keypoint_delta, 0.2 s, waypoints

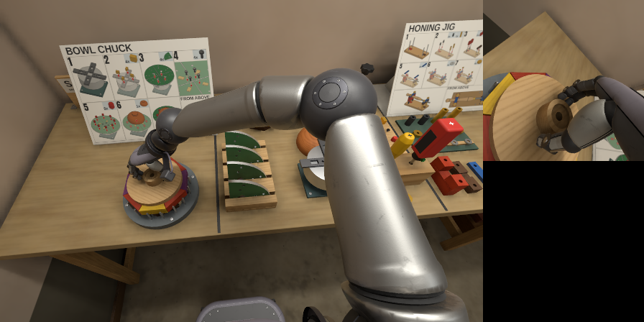R -229 497 308, -1 100 -2, -99 -1 11, 54, tips 12 6 104, 20 72 105, 5 72 105, -8 34 55. Base. Head -6 54. Camera 1451, 0 81 58, 100 0 0

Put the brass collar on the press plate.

R499498501496499500505499499t500500500i499500500m501500500r500500500 B500500500 E500500
